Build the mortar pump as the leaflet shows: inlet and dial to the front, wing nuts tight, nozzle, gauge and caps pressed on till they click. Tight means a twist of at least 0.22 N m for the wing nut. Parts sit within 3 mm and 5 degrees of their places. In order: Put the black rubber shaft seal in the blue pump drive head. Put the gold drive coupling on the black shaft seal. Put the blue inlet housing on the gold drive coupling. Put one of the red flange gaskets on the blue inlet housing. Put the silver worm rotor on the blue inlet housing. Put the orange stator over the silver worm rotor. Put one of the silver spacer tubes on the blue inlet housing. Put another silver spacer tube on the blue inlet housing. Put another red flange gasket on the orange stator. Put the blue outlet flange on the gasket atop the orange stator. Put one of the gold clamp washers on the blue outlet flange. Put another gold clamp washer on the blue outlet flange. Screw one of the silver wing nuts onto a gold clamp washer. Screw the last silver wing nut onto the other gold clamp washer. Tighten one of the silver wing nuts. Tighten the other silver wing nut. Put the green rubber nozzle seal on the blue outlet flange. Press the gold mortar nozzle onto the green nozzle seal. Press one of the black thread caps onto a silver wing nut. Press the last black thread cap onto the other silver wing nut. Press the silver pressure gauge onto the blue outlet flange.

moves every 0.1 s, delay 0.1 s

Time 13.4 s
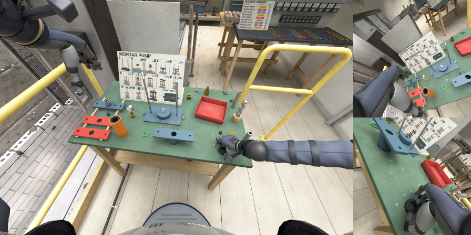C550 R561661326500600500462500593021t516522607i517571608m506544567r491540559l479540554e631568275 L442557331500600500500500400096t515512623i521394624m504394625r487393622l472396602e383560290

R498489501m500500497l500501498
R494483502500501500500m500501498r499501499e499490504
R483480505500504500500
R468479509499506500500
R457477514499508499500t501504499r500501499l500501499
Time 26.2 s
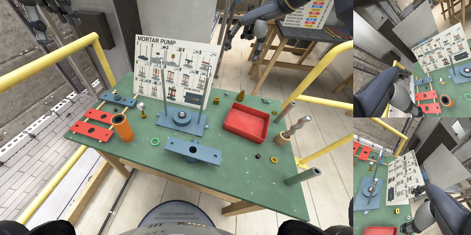C550 R556554362500600500441500580079t515501624i523596626m506596625r490541565l479539560e618545293 L442527331500600500500500400096t515512623i521394624m504394625r487393622l472396602e385532288

R500550518501526500500t500514500i500489500m500488500
R500551518501526500500t500512500i500490500m500488500
R500550518500525500500t500504500i500489500m500494500 L500500500
R500549518500525500500t500502500i500496500m500495500e492513509
R500548517501523500500t500502500i500495500m500496500e491511509
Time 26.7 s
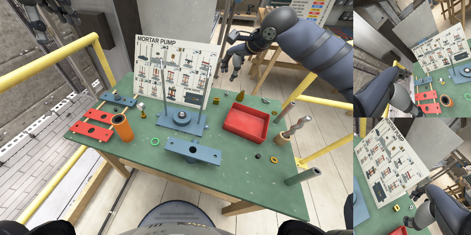C550 R556582372499600499485500599048t515516624i523579626m506580625r490541565l479539560e618554295 L442527331500600500500500400096t515512623i521394624m504394625r487393622l472396602e385532288

R500547515501521499500i500499500m500498500e490515509
R500546514500520499500i500498500m500498500
R500544513500519500500t500503500i500497500m500498500
R500534510500515500500t499500500i500499500m500499500
R500523506500509500500t500499500
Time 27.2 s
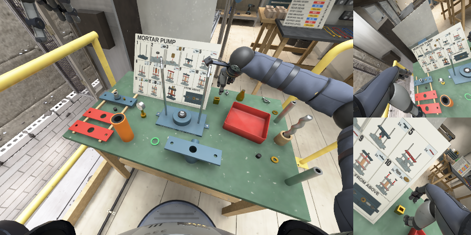C550 R556604379500600500520500598042t515519624i523576626m506576625r490541565l479539560e611562300 L442526331500600500500500400096t515512623i521394624m504394625r487393622l472396602e386531288

R500511503501504500500
hold
hold
hold
R501510499500496499500
R502521498499493499500
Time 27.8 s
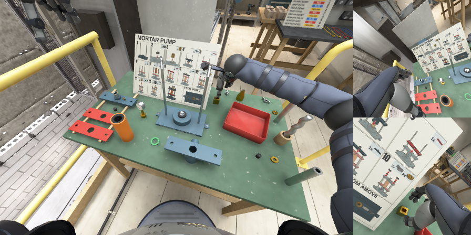C550 R556610381500600500528500596043t515518624i523576626m506575625r490541565l479539560e609565302 L442526331500600500500500400096t515512623i521394624m504394625r487393622l472396602e386532288

R501524498499494500500
R500521500500497500500
R500517500
R500511500
R500506499
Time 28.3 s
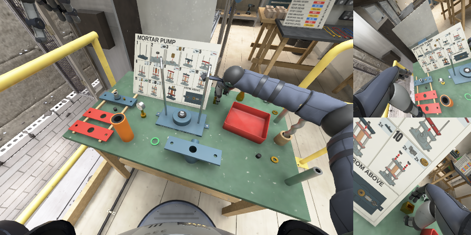C550 R556621381501600500521500598043t515518624i523576626m506575625r490541565l479539560e609569300 L442526331500600500500500400096t515512623i521394624m504394625r487393622l472396602e386532288

hold
hold
hold
Rt500505500i500494500m500495500
hold
Rt500505500i500494500m500495500
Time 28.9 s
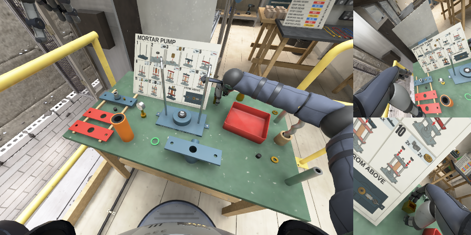C550 R556623381501600500521500598038t515520624i523572626m506573625r490541565l479539560e610570300 L442526331500600500500500400096t515512623i521394624m504394625r487393622l472396602e386532288

Rt500504500i500494500m500495500
Rt500504500i500494500m500495500
Rt500504500i500493500m500495500
Rt500504500i500498500m500495500
R500500500t500505500i500500499m500495500
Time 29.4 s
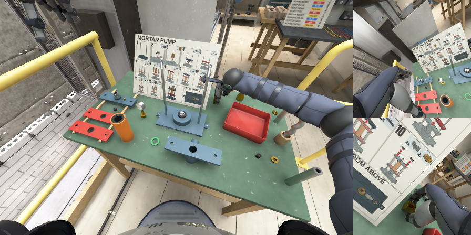C550 R556623381501600500521500598023t515526624i523564626m506565625r490541565l479539560e610570300 L442526331500600500500500400096t515512623i521394624m504394625r487393622l472396602e386532288

Rt500505500m500495500
Rt500502499i500497499m500499499
Rt500507498i500494499m500496498r500500499l500500499
Rt501512496i499492499m500494497r500500497l500500497
Rt501514496i499493498m500493497l501500497
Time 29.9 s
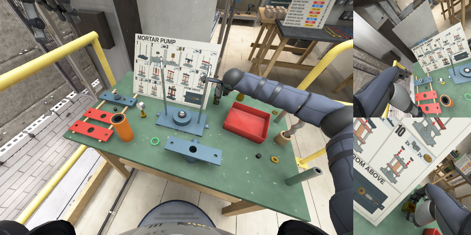C550 R556623381501600500521500598019t516529624i524562625m506562625r490541565l479539559e609570300 L442526331500600500500500400096t515512623i521394624m504394625r487393622l472396602e386532288

Rt501515496i499493498r500500497
Rm499493497r500500497l501501497
Ri499493498
Rt501514496r500500497l500500498
R500494500l500500498
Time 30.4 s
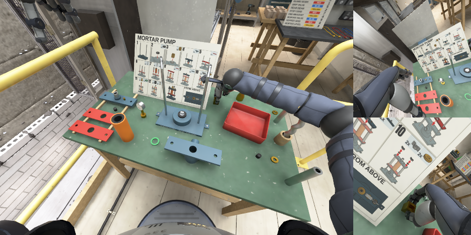C550 R556623381501600500521500598017t516529624i524561625m506562625r490541560l479540554e609570300 L442526331500600500500500400096t515512623i521394624m504394625r487393622l472396602e386532288

R500483500r500501497l500500498
R498468499e502485501
R496454497e501477503
R493448495r499501499l500501499
R490451493
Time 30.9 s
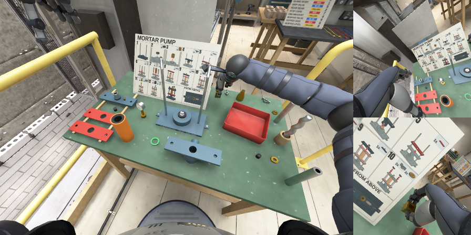C550 R555610380501600500521500598018t516529624i524561625m506562625r491541557l479540552e610564301 L442526331500600500500500400096t515512623i521394624m504394625r487393622l472396602e386532288

R487454492500501500500
R485454490
R479454486500501500500i499492498m500494498r500501499l500501499e490477507
R471456481500502500500e484475510
R464460477499503500500e477477513
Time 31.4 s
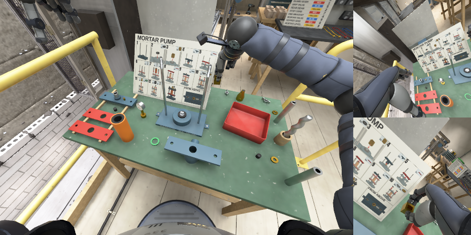C550 R546582374500600501523499597018t515529624i524561626m506562625r490543556l478541551e606553304 L442526331500600500500500400096t515512623i521394624m504394625r487393622l472396602e386532288

R459465474499503500500e474478513
R456473472500502500500
R453483470500503500500e471475510
R457495472500503500500e473470506
R466509477500502500500e478479504
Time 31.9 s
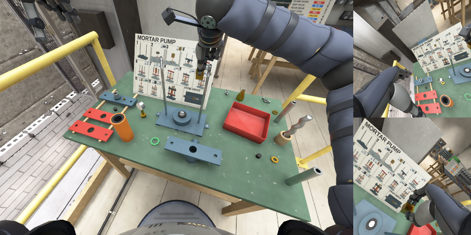C550 R522567359500600501528499596017t515529624i524561626m506562625r490543556l478542551e592540311 L442526331500600500500500400096t515512623i521394624m504394625r487393622l472396602e386532288

R476522484e487489502
R487532491499501501500e492501503
R493536495e497511504
R494536496
R493537496500500500500
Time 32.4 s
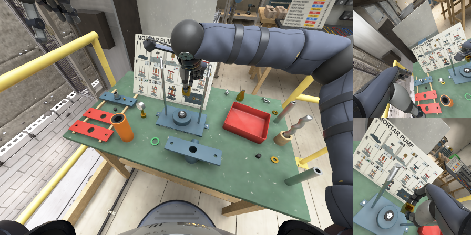C550 R512582352500600500530500595017t515529624i524561626m506562625r490543556l478542551e585537313 L442526331500600500500500400096t515512623i521394624m504394625r487393622l472396602e386532288

R492540495500501500500
R494538496
R497529498
R499517498
hold
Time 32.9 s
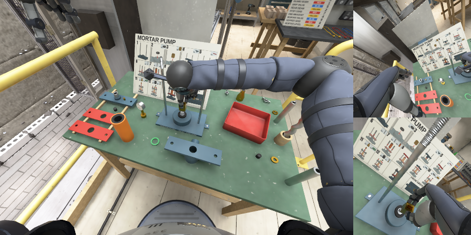C550 R509601351500600500531500595017t515529624i524561626m506562625r490543556l478542551e582547315 L442526331500600500500500400096t515512623i521394624m504394625r487393622l472396602e386532288

hold
R500499500
hold
R500502501500501500500t502514496i498491497
R500507502500503500500e497501501
R500510502500504500500e497501501
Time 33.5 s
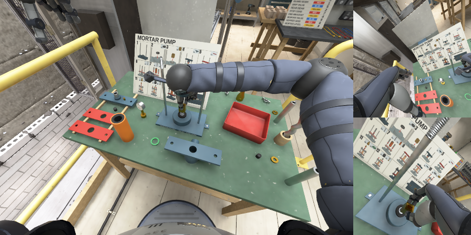C550 R509602351500600500531500595017t515529624i524561626m506562625r490543556l478542551e582549316 L442526331500600500500500400096t515512623i521394624m504394625r487393622l472396602e386532288

R500509501
R501508500
R501508500
R500506500
hold
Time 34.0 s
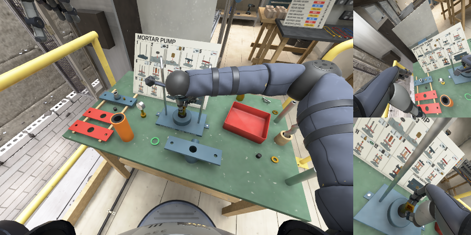C550 R509608351500600500535500594017t516529624i523561626m506562625r490543556l478542551e581550316 L442526331500600500500500400096t515512623i521394624m504394625r487393622l472396602e386531288

hold
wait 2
Li501500500r500508501l500501501
Li502500500m501500500r500538496l502520507
Lm502500500r502562471l505552498
Li502500500r502552451l507562471
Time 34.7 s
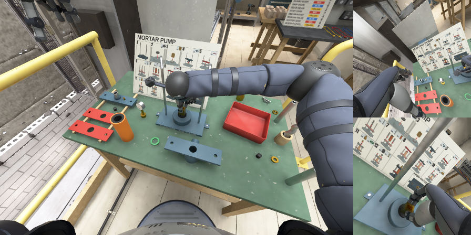C550 R509608351500600500535500594017t516529624i523561626m506562625r490543556l478542551e581551316 L442526331500600500500500400096t515512623i522395624m504394625r487399622l472397603e386531288

Lr503524452l505539452
Ll502512465
Ll500499484
hold
Rt501507498i500495498m500498499 Lt500492501i500511501m500508500l500499497
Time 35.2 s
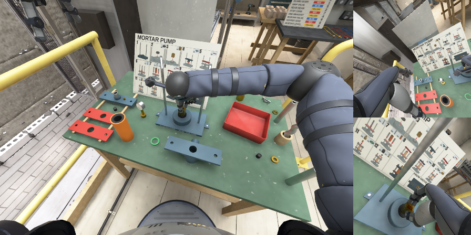C550 R509608351500600500535500594017t516529624i523561626m506562625r490543556l478542551e581551316 L442526331500600500500500400096t515512623i524395624m506394625r490460567l479462563e386531288

Rt501500500i500499500m500499500 Lt500488501i500514501m500512500e497496495
R500498499t500499500i500502500m500502500 Lt500492501i500506500m500512500
R500498499t500498500i499503500m500503500 Lt500495500i500503500m500505500
R500492500t500497500i500504500m500504500 Lt500495501i500503500r500500499
R500483500t500493500i500509500m500508500r500499502l500499501 Lt500482501i499510501m500506500r500500497l501500498
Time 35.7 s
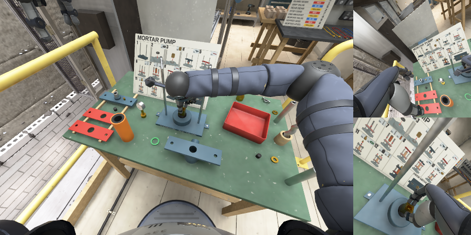C550 R509608351500600500535500594022t516527624i523563626m506564625r490543556l478542551e581550316 L442526331500600500500500400080t515501624i524406625m506407625r490460567l478461560e385531287

R501470499t499492500i500511500m500511500r500497503l501497503 Lt500495500i500502500m500503500r500500499l501500499
R503458498500499500500r500498506l501498505 Lt501486499i499506500m500509499r500500498l500500498
R504453497500498500500i500504500r500499504e506475494 L503502499500504500500t500508499i500495499m500498500r500500502l500500501e497500497
R505456497500498500500l500500502e506475494 L507506497500509500500e494500493
R505459497500498500500r500500502l500500503e505478494 L512512495500516500500e491502489
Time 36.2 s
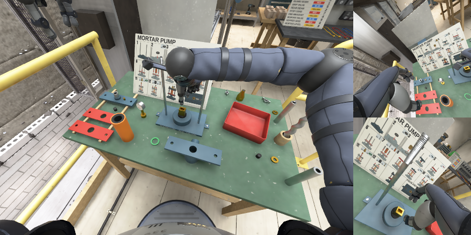C550 R510593351500600500534500594041t515519624i523575626m506575625r490540560l479539555e583542315 L442526331500600500499500400059t516487625i523414626m506413625r490460564l479461558e385530286

R505461497500498500500 L518518493500524500500e491509492
R505461497500498500500r500500502l500500503e505476492 L522521492500528500500e494515498
R505462497500497500500r500500502e505469488 L523522493500530499500
R509460495500496500500r500500502e510472486 L523523492500531499500
R515455491500494500500r500500502l501500501 L523524491500531500500
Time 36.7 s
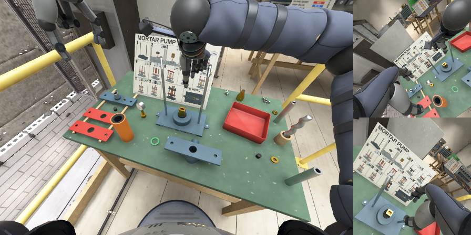C550 R513568349499600501529500596043t515518624i523575626m506576625r490540564l478539559e586528310 L453536328499600500454500411074t515498624i523408625m506409625r490460566l479461560e381536284

R524454486499491500500 L523523492500531500500
R533457482499487499500 L524523492500531499500
R542466477500483500500 L524523492500530499500
R548479473500481500500 L524523492500530500500
R551491471500480500500e555519463 L524522491500531500500
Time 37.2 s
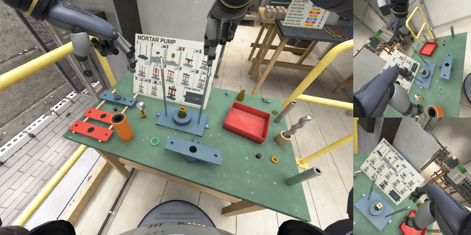C550 R528545340500600500509500600043t515518624i523575626m506576625r490540566l479539560e602522299 L465549323500600500412500452074t515498624i523408625m506409625r490460566l479461560e383546289

R552500471500479500500e554524457 L524523492499531500500
R552504470499478500500 L523523492499530500500
R553506470499478499500 L523523492500530500500
R551506471500479499500 L523523492500531500500e521513519
R548506473500480500500 L523523492500531500500e524512519
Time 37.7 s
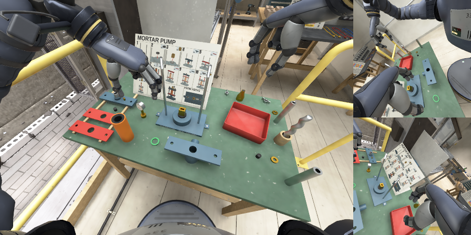C550 R557544324500600501469499595043t515518624i523575626m506576625r490540566l479539560e630536274 L478562319500600500400500509074t515498624i523408625m506409625r490460566l479461560e392555300

R540505477499484500500 L522523492500530500500e528517520
R529503484499488500500 L523524492500530500500e532517520
R516502492499493500500 L523523492500530500500e535514519
R506501497 L522523492500531500500e536511517
L522523492500531500500
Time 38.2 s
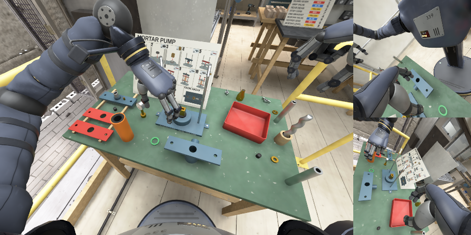C550 R575546313499600501445499583043t515518624i523575626m506576625r490540566l479539560e639547254 L491574314500600500422500563074t515498624i523408625m506409625r490460566l479461560e409562310

L523523492500530500500
L524523492500530500500e536504511
L523523491500530500500e535494510
L523522491500531500500e535486509
L523522492500531499500e534482507
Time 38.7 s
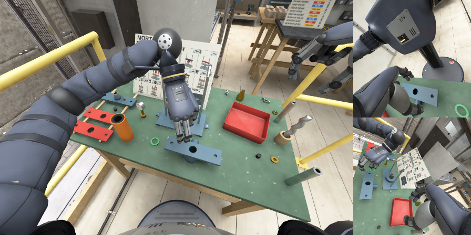C550 R576547313500600500445500583043t515518624i523575626m506576625r490540566l479539560e639547253 L504588309500600500470500595074t515498624i523408625m506409625r490460566l479461560e429565317

L523521492500529499500e534479505
L521521492501528500500e536480503
Re500500499 L517518494501523500500e532483501
L512512496500516500500e524486500
Re500502503 L507506497500509499500e513489498
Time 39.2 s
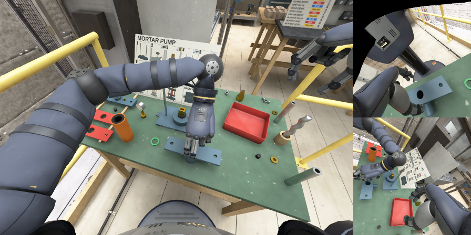C550 R576547313500600500445500583043t515518624i523575626m506576625r490540566l479539560e639547253 L515599305500600500520500598074t515498624i523408625m506409625r490460566l479461560e448556320

L502502499500504499500
R499500500 L500501500
hold
hold
L499510499
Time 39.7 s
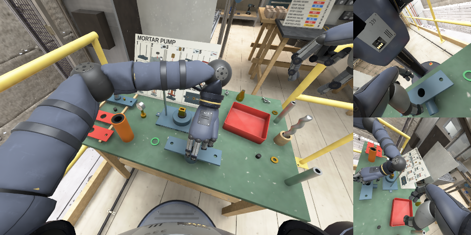C550 R576547313500600500445500583043t515518624i523575626m506576625r490540566l479539560e639547253 L517601305500600500532500595074t515498624i523408625m506409625r490460566l479461560e452553319

L499521499
L499524500
L499521500501500500500e500508500
L500516500
L500511500
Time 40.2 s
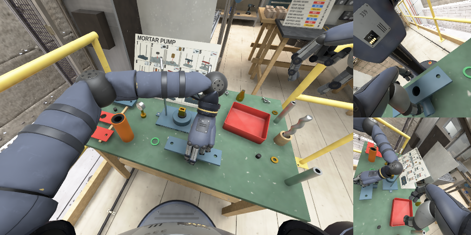C550 R576547313500600500445500583043t515518624i523575626m506576625r490540566l479539560e639547254 L517611304500600500532500595074t515498624i523408625m506409625r490460566l479461560e452558319

L500506500
hold
hold
Lt500495500i500506500m500504500
Lm500505500
Lt500495500i500506500m500505500
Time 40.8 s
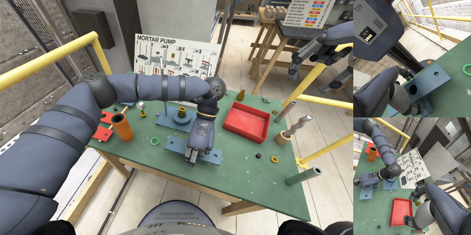C550 R576547313500600500445500583043t515518624i523575626m506576625r490540566l479539560e639547254 L517614305500600501532499595074t515498624i523408625m506409625r490460566l479461560e452559319

Lt500495500i500506500m500505500
Lt500495500i500506500m501505500
Lt500496500i500505500m501505500
Lt500496500i500505500m500505500
Lt500496500i500500501m500505500
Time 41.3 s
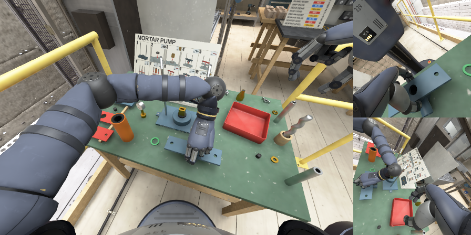C550 R576547313500600500445500583043t515518624i523575626m506576625r490540566l479539560e639547254 L517614305500600501532499595055t515489624i523419625m507418625r490460566l479461560e452559319

Lt500501500m500501500
Lt500489499i500506500m500505499r500500498l500500499
Lt501476496i499513498m499511497r500500497l500500497
Lt502468493i499516497m499515496
Lr500500497l501500497
L500498500t503467493i499517497m500517496r500500497
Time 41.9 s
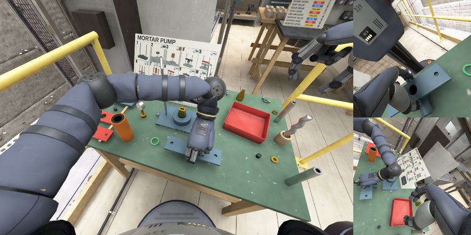C550 R576547313500600500445500583043t515518624i523575626m506576625r490540566l479539560e639547254 L517614305500600501532499595050t515486624i524421626m506421625r490460564l479461557e452559319

L499488500r500500497l501499498
L498477500500497500500t503467492r500500497l500499498
L493470502500488500500
L487466505500479500500i498517497r500499497l500500498e471481500
L482463508500473500500e462478498
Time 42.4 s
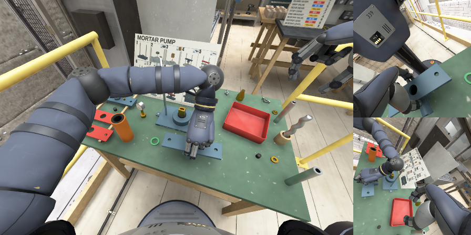C550 R576547313499600500445500583043t515518624i523575626m506576625r490540566l479539560e639547254 L515604305500600501519499598050t515486625i524421626m507421625r491460559l479460554e448556320

L481462510499470500500l500499498e458480495
L481462510499469500500r499499498e460482493
L481462511500469500500e460481490
L482462512500469500500e460480487
L483462512500469500500r500498499e463480485
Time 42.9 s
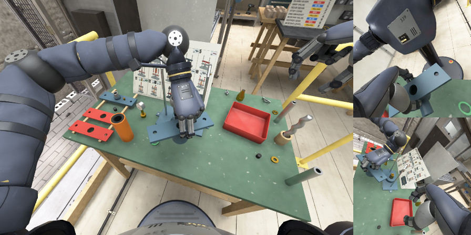C550 R576546313500600500445500583043t515518624i523575626m506576625r490540566l479539560e639547254 L505584311500600500463500593050t515486625i524421626m507421625r490459556l478459551e426545316

L484461513500469500500e468479484
L485461515500469500500e470479482
L487462517500469500500e475478482
L489462518500469500500e480478482
L492462519500469500500e485478483
